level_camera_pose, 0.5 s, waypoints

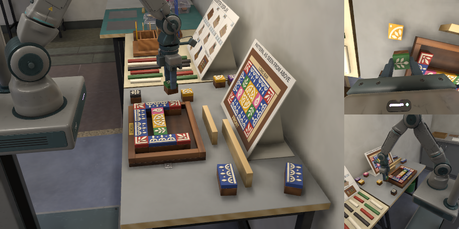R -21 547 1132, 0 100 1, 39 0 -92, 40. Base. Camera 640, -1 52 86, 100 3 0
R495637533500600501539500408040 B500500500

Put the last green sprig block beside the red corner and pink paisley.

R497634512500600500595500470031
